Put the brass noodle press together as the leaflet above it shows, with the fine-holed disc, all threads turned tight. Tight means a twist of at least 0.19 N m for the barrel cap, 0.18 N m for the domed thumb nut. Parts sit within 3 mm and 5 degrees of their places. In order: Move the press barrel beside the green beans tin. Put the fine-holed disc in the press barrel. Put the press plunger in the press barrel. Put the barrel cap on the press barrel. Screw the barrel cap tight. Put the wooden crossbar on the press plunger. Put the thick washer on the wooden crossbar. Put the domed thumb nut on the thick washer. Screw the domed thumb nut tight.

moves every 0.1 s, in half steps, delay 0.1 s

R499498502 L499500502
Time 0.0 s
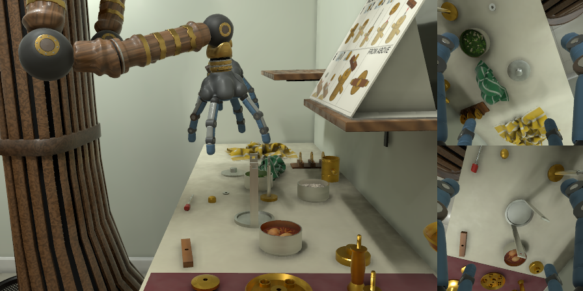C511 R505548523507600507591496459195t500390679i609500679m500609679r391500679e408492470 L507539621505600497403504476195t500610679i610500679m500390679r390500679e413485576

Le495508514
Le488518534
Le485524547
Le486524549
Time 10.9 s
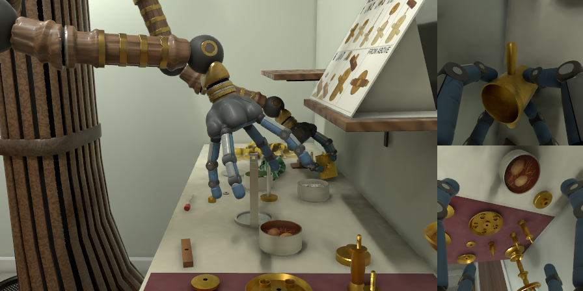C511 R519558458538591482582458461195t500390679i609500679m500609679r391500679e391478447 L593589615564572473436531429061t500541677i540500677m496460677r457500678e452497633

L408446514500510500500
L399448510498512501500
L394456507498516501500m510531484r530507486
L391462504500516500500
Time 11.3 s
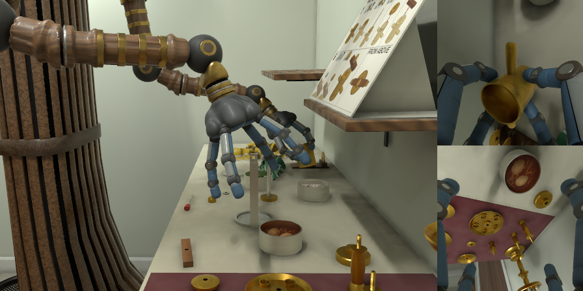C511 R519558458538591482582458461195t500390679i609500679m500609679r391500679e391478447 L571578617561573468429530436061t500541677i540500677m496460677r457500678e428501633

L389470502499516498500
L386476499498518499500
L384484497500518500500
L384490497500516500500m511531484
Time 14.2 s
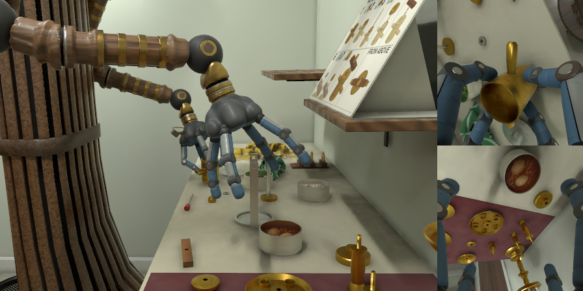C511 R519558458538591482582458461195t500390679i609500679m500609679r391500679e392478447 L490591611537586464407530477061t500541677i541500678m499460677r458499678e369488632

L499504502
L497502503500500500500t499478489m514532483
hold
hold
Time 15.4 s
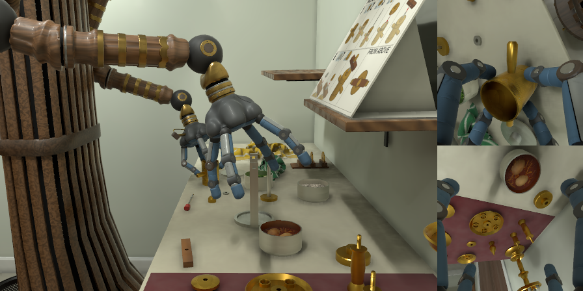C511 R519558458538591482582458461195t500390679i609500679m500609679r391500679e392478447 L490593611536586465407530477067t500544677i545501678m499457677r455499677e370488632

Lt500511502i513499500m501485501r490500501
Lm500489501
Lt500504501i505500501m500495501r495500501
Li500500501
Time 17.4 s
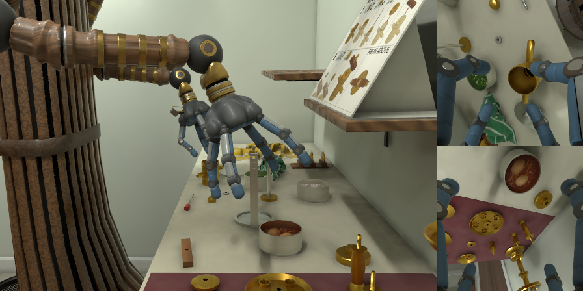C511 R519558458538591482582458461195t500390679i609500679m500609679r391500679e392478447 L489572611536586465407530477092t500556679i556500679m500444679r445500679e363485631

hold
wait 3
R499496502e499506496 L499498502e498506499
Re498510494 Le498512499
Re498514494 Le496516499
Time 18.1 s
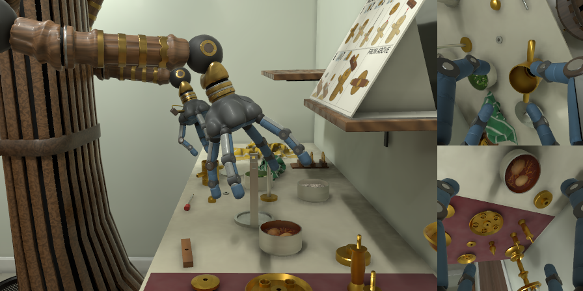C511 R519558458538591482582458461195t500390679i609500679m500609679r391500679e392480447 L490572611536586465407530477092t500556679i556500679m500444679r445500679e363486631

Re498516494 Le496518499
Re498520494 Le496522499
Re498524494 Le496526499
R499496502e500526494 Le494528500
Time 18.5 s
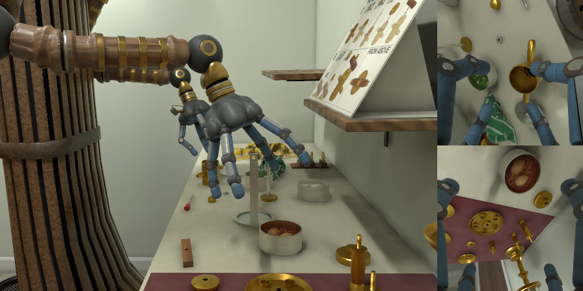C511 R519558458538591482582458461195t500390679i609500679m500609679r391500679e392484445 L489572611536586465407530477092t500556679i556500679m500444679r445500679e362491631

Re500528492 Le494530502
Re500530492 L499498502e496534501
Re502532491 Le496536499
Re502534491 Le496538499
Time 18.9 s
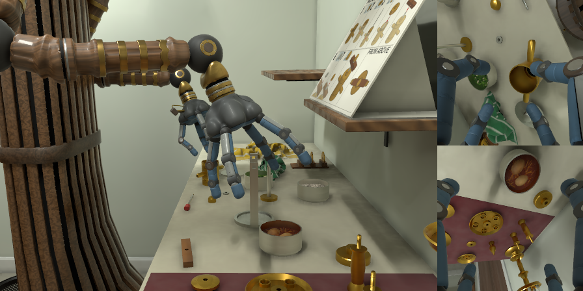C511 R519558458538591482582458461195t500390679i609500679m500609679r391500679e392490444 L490571611536586465407530477092t500556679i556500679m500444679r445500679e361498631

Re502534491 Le496538499
Re504534491 Le498538501
Re504534493 Le498538501
Re504534493 Le500540500
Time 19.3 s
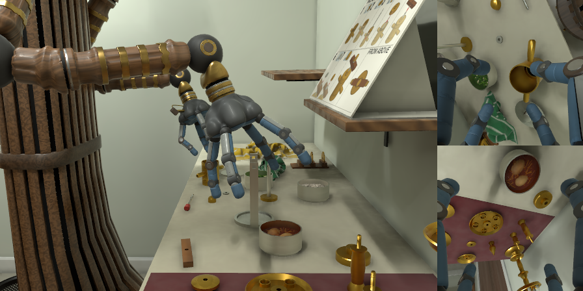C511 R519558458538591482582458461195t500390679i609500679m500609679r391500679e392498442 L490571611536586465407530477092t500556679i556500679m500444679r445500679e360507631

Re506534492 Le500540500
Re506534492 Le500540500
Re506534492 Le502540499
Re508534492 Le502542499
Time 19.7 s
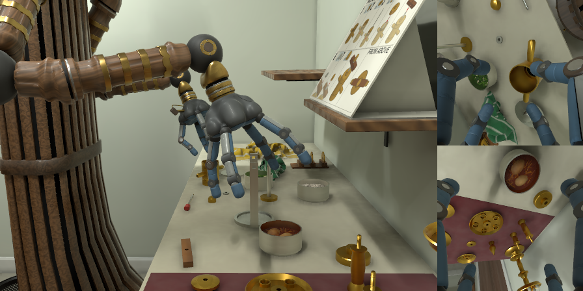C511 R519558458538591482582458461195t500390679i609500679m500609679r391500679e393505440 L489571611536586465407530477092t500556679i556500679m500444679r445500679e360515630

Re508534492 Le504544501
Re508534492 Le504544501
Re510532491 Le506544500
Re510532489 L499502502e506544500
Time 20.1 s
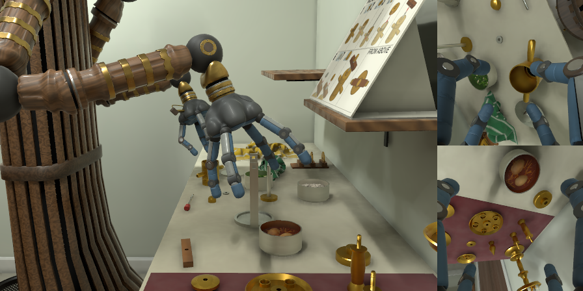C511 R519558458538591482582458461195t500390679i609500679m500609679r391500679e395513438 L490571611536586465407530477092t500556679i556500679m500444679r445500679e361525631

Re512532491 Le508544500
R499500502e511528493 Le508538500
Re507520494 Le506530500
Re505514497 Le506522500
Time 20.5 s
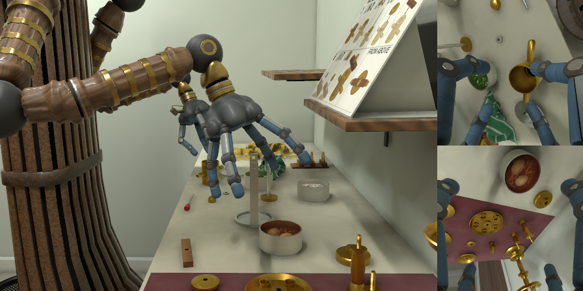C511 R519558458538591482582458461195t500390679i609500679m500609679r391500679e397519436 L489572611536586465407530477092t500556679i556500679m500444679r445500679e362533631

Re505512497 Le504518501
hold
hold
Re502504499 Le502506499
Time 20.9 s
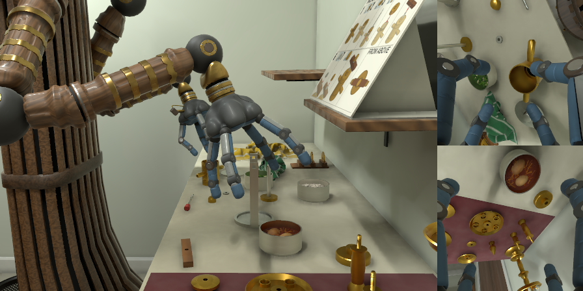C511 R519558458538591482582458461195t500390679i609500679m500609679r391500679e398520436 L490571611536586465407530477092t500556679i556500679m500444679r445500679e363535631

hold
hold
hold
hold
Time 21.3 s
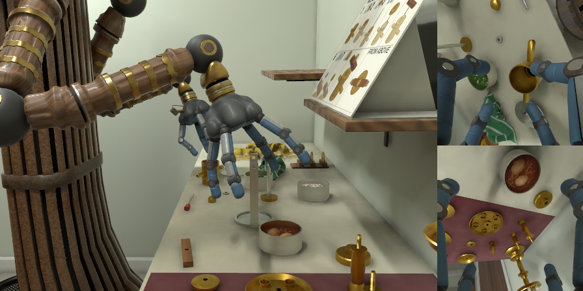C511 R519558458538591482582458461195t500390679i609500679m500609679r391500679e398521436 L490572611536586465407530477092t500556679i556500679m500444679r445500679e363536631

Lt500487503i492500502m500508502r511500500
Lt500490504
Lt500490504i482500495m500508502
Lt500487502i482500495m500508502
Lt500484500i482500494m500508502
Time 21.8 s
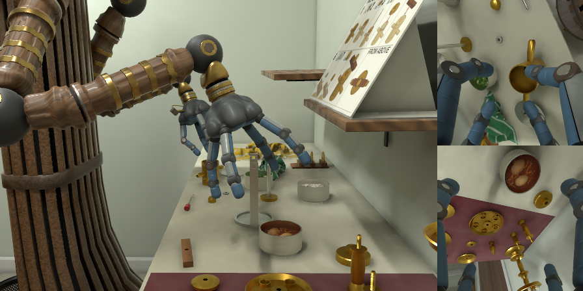C511 R519558458538591482582458461195t500390679i609500679m500609679r391500679e398521436 L490572611536586465407530477073t500544683i543500678m500452681r455500679e363536631

Lt500481498i483500493m500508502
Lt500481495i483500492m500508501
Lt500487496i484500491m500509500
Li485500490m500511499
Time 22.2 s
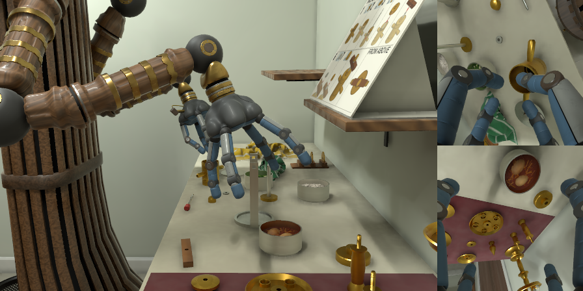C511 R519558458538591482582458461195t500390679i609500679m500609679r391500679e398521436 L490572611536586465407530477041t500521680i522500670m500461683r455500679e363536631

Li485500489m500512498
Li486500489m500512497
Li487500488m500513496
L501500502502500499500i488500488m500510497
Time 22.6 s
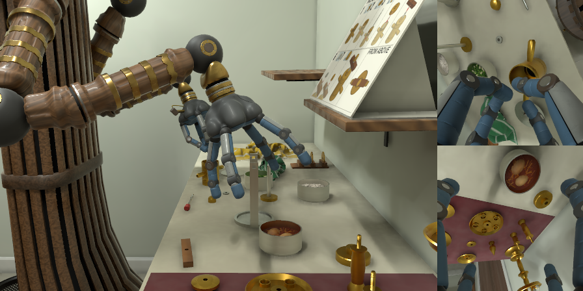C511 R519558458538591482582458461195t500390679i609500679m500609679r391500679e398521436 L490572611536586465407530477023t500517679i504500657m500474681r455500679e363536631

L511502510507500496500i489500487
L525504518514498492500i490500489
L546508533526498487500i491500490
L566510547537498482500i491500492
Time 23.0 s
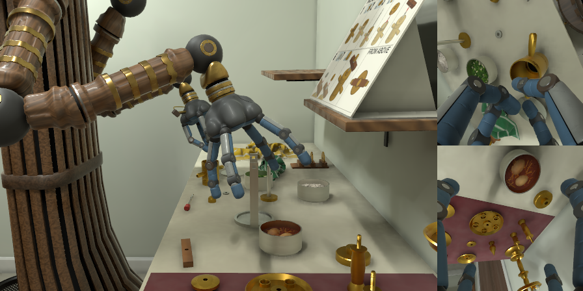C511 R519558458538591482582458461195t500390679i609500679m500609679r391500679e398521436 L494572614540587472409535479015t500517679i491500643m500482679r456500679e366538632

L587512556546498480500i492500492
L601512562555496481500i492500492
L608514565561494488500i492500491
L610514564561494494500i492500491
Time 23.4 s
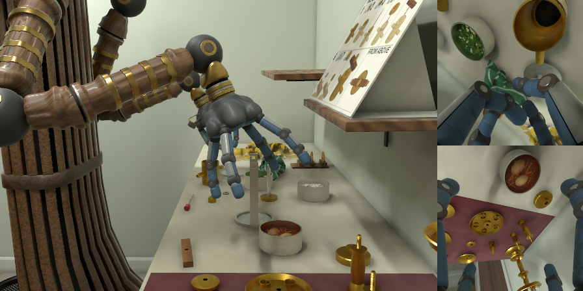C511 R519558458538591482582458461195t500390679i609500679m500609679r391500679e398521436 L514575627551586505414552494015t500517679i482500633m500482679r456500679e382545634

L608512558557494504500
L605512555553492511500
L602510550548492516500
L601508546540492520500
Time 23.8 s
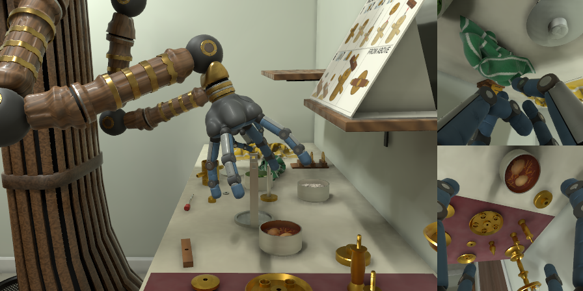C511 R519558458538591482582458461195t500390679i609500679m500609679r391500679e398521436 L538579641546578542412546511015t500517679i475500626m500482679r456500679e411551632

L600508544535492524500
L602510542527492526500
L601512540522492527500
L600512536515494527500
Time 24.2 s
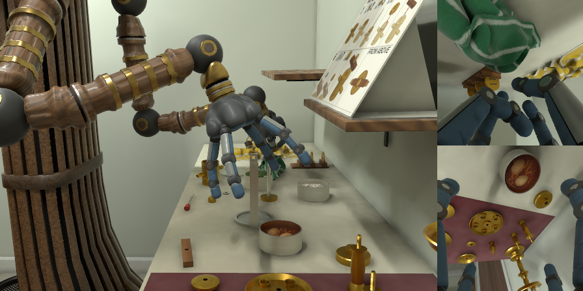C511 R519558458538591482582458461195t500390679i609500679m500609679r391500679e398521436 L560581651529572562405526515015t500517679i475500625m500482679r456500679e444549629

L600510534509494525500
L595510531501492520500
L586510527498492517500
L572508521497494511500
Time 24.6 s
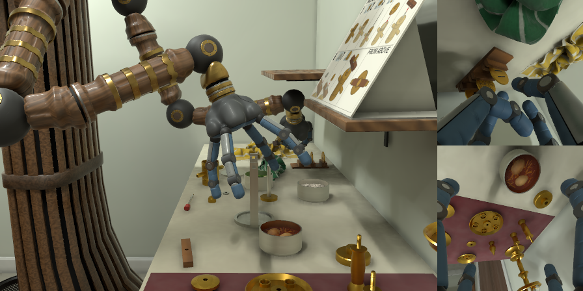C511 R519558458538591482582458461195t500390679i609500679m500609679r391500679e397521436 L581584658512572568401507510015t500517679i475500625m500482679r456500679e473539627

L556506516496494507500
L541504514495496505500
L528502511497498503500
L516502506496498501500
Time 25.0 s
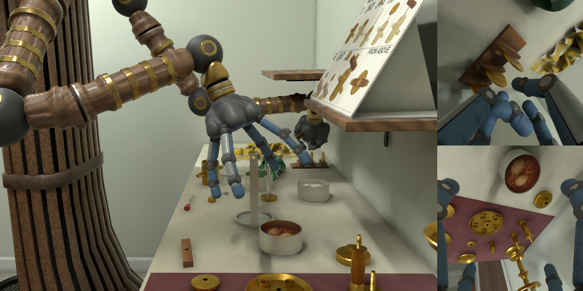C511 R519558458538591482582458461195t500390679i609500679m500609679r391500679e397521436 L593585661504573568400500506015t500517679i475500625m500482679r456500679e487530627

L509502504
hold
hold
L499498502500500500500
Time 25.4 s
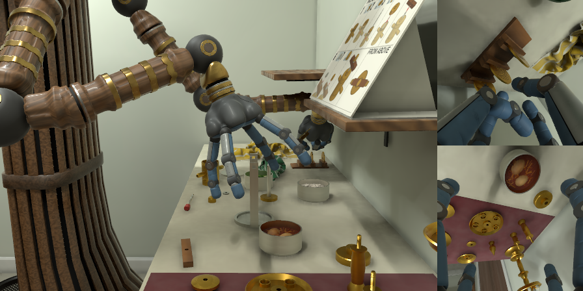C511 R519558458538591482582458461195t500390679i609500679m500609679r391500679e397521436 L595585661504574567400500505015t500517679i475500625m500482679r456500679e489529627

hold
hold
L499506502
L499512504
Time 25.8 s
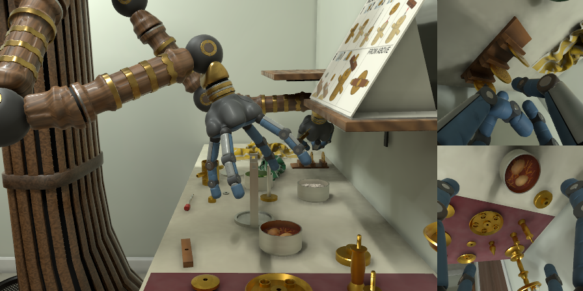C511 R519558458538591482582458461195t500390679i609500679m500609679r391500679e397521436 L595586661503574567400500505015t500517679i475500625m500482679r456500679e489529627

L501522504
L501530504
L499526502
L497520503
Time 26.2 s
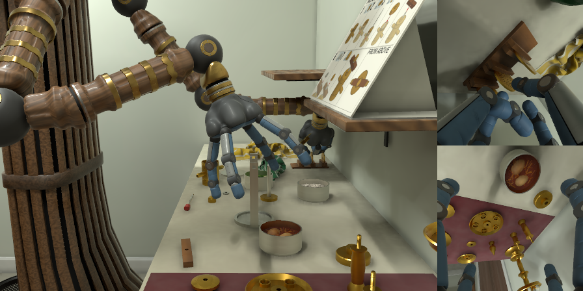C511 R519558458538591482582458461195t500390679i609500679m500609679r391500679e397521436 L596592662503574567400500505015t500517679i475500625m500482679r456500679e490528627

L498512501
L499506502
hold
hold
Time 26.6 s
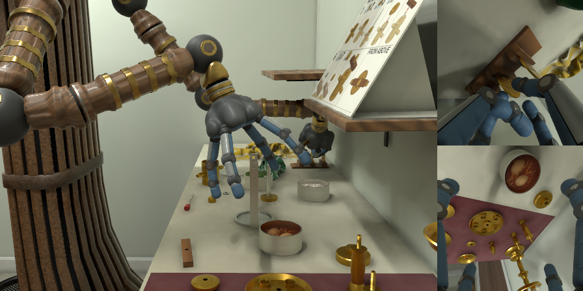C511 R519558458538591482582458461195t500390679i609500679m500609679r391500679e397521436 L596594662503574567400500505015t500517679i475500625m500483679r456500679e490528627

hold
Lt500495500m500508496
hold
Lt500495500m500508496
Lt500494499m500507496
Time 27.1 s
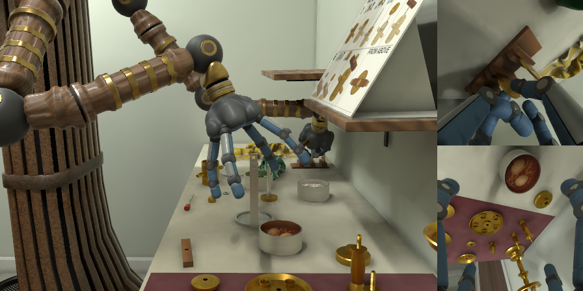C511 R519558458538591482582458461195t500390679i609500679m500609679r391500679e397521436 L596594662503574567400500505003t500512679i475500625m500490675r456500679e490528627

Lm500507496
Lt500494498m500507495
Lt500493497m500507495
Lt500491495
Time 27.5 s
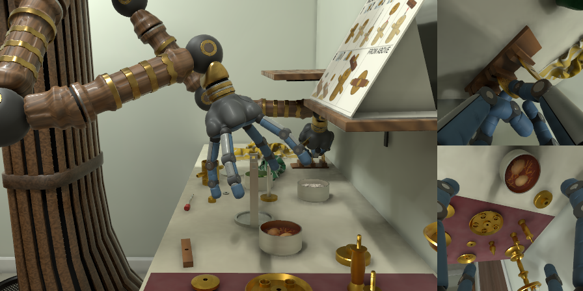C511 R519558458538591482582458461195t500390679i609500679m500609679r391500679e397521436 L596594662503574567400500505000t500510679i475500625m500491674r456500679e490528627

Lt500490494
Lt500489493
hold
hold
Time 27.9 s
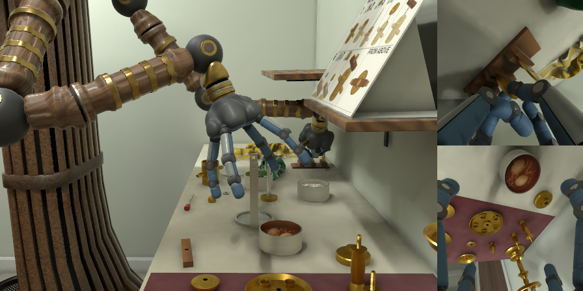C511 R519558458538591482582458461195t500390679i609500679m500609679r391500679e397521436 L596594662503574567400500505000t500508678i475500625m500490674r456500679e490528627

L498498501
Le504496491
hold
Le504496482
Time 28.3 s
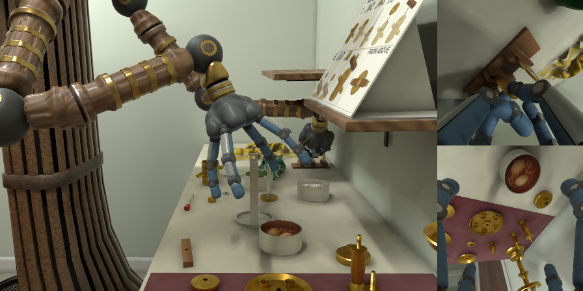C511 R519558458538591482582458461195t500390679i609500679m500609679r391500679e397521436 L596594662503574567400500505000t500508678i475500625m500490674r456500679e490528626

hold
L498496501
L499490502
L499484502
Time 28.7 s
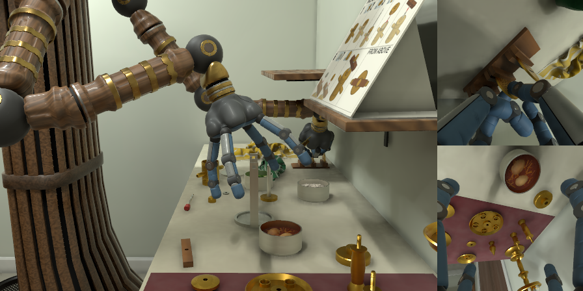C511 R519558458538591482582458461195t500390679i609500679m500609679r391500679e397521436 L596593662503574567400500505000t500508678i475500625m500490674r456500679e490528624

L497478503
L495472503499502496500
L489466505497504490500
L479464508499508482500
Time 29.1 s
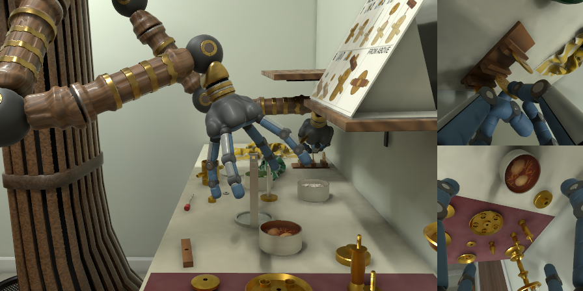C511 R519558458538591482582458461195t500390679i609500679m500609679r391500679e397521436 L595587662507575566400504507000t500508678i475500625m500490674r456500679e486531624

L468464511499510473500
L455468512497514466500
L450472513499516463500
L440476516495516464500
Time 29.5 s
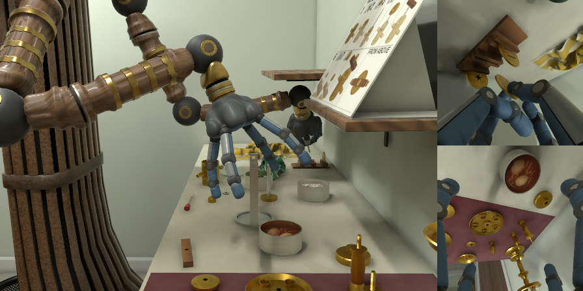C511 R519558458538591482582458461195t500390679i609500679m500609679r391500679e397521436 L587580664531571563405527516000t500508678i475500625m500490674r456500679e462544628

L430478516487518466500
L418482519482518470500
L403486523469518477500
L391492524459520484500
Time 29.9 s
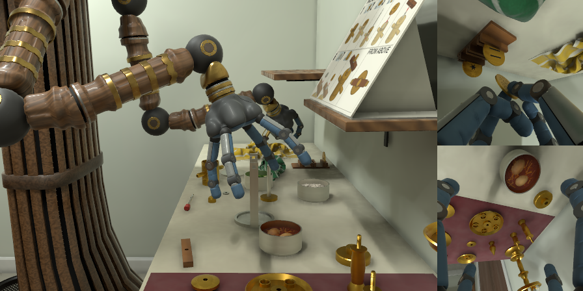C511 R519558458538591482582458461195t500390679i609500679m500609679r391500679e397521436 L570575666554571545416550522000t500508678i475500625m500490674r456500679e432551633

L385502526455520487500
L386510524456518489500
L387520519462516487500
L389532517467516486500e370478501
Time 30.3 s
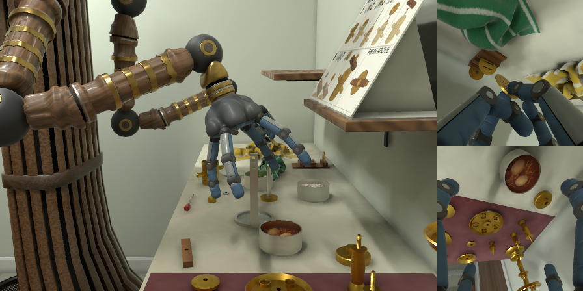C511 R519558458538591482582458461195t500390679i609500679m500609679r391500679e398521436 L546577670565575514424563515000t500508678i475500625m500490674r456500679e403551634

L392540516472516480500
L398544514475514477500
L409546516482512480500
L425544513487510483500
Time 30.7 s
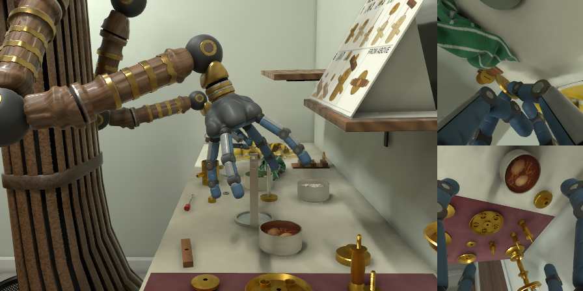C511 R519558458538591482582458461195t500390679i609500679m500609679r391500679e398521436 L525586671576565494435576511000t500508678i475500625m500490674r456500679e376543634

L447536510491506488500
L465528507494502493500
L480518503
L488512501
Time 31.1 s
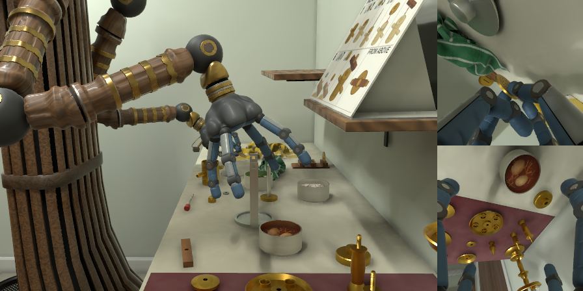C511 R519558458538591482582458461195t500390679i609500679m500609679r391500679e398521436 L517592673579560489440580509000t500508678i475500625m500490674r456500679e368539635

L494504502498500501500
hold
L498500501
hold
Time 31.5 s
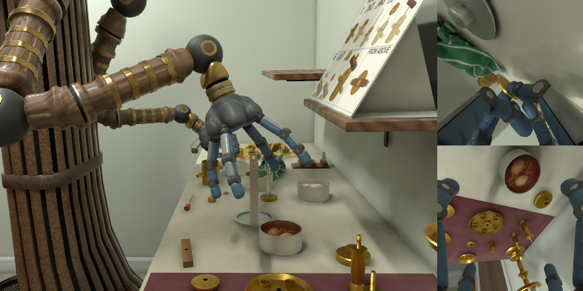C511 R519558458538591482582458461195t500390679i609500679m500609679r391500679e398521436 L516592672579560489440580508000t500508678i475500625m500490674r456500679e367538635

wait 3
R498500501 L499500502
Re497492503 Le502492499
Re495486503 Le502484499
Re495484505 Le502480501
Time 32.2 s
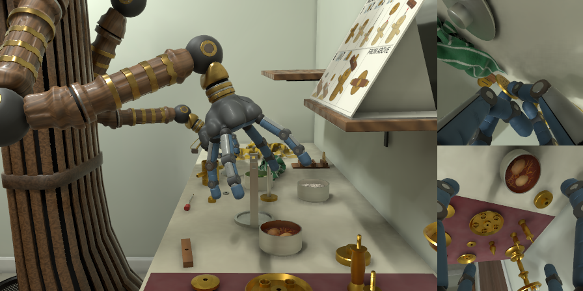C511 R519558458538591482582458461195t500390679i609500679m500609679r391500679e397519436 L516592672579560489440580508000t500508678i475500625m500490674r456500679e368537635

Re493482506 Le502480501
Re493478506 Le504476501
Re492476508 Le505472503
Re492472508 L499502502e505468505
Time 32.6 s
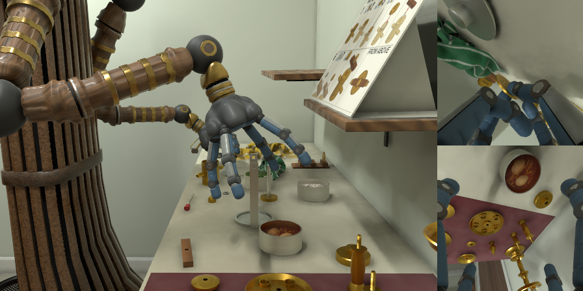C511 R519558458538591481582458461195t500390679i609500679m500609679r391500679e396515438 L516592672579560489440580508000t500508678i475500625m500490674r456500679e368531636

Re492470508 Le507466504
Re492468508 Le507464502
Re492468510 Le507464504
Re492466510 Le507464504
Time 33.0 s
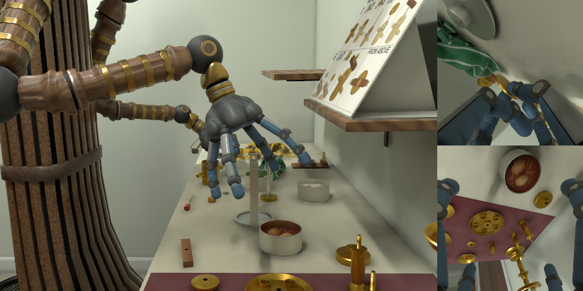C511 R519558458538591482582458461195t500390679i609500679m500609679r391500679e394508440 L516593673579560489440580508000t500508678i475500625m500490674r456500679e370524637

Re494466508 Le509464504
Re494466508 Le509464504
Re494466510 Le511464503
Re496466509 Le512464505
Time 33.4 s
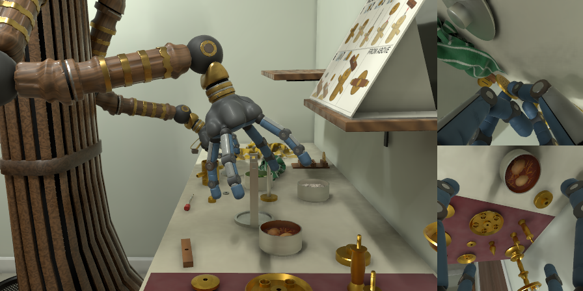C511 R519558458538591482582458461195t500390679i609500679m500609679r391500679e392500441 L516593672579560489440580508000t500508678i475500625m500490674r456500679e372516638

Re496466509 Le512464505
Re496466509 Le514464505
Re498464509 Le514464505
Re500464506 L498498501e516466504
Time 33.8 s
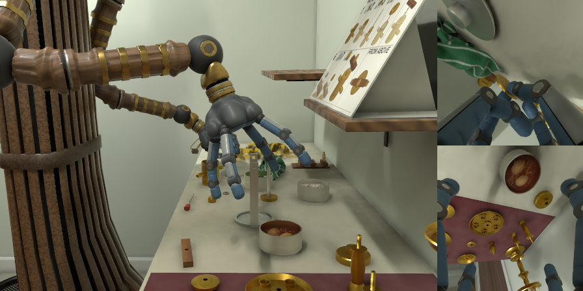C511 R519558458538591482582458461195t500390679i609500679m500609679r391500679e392493443 L516593672579560489440580508000t500508678i475500625m500490674r456500679e375508639

Re500468506 Le515468502
Re500474506 Le513474503
Re500480506 Le511480501
R497496503e501484504 Le509484502
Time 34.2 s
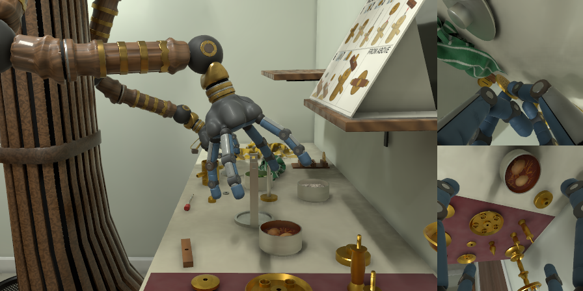C511 R519558458538591482582458461195t500390679i609500679m500609679r391500679e392487445 L516593672579560489440580508000t500508678i475500625m500490674r456500679e378502640

Re501488504
hold
hold
hold
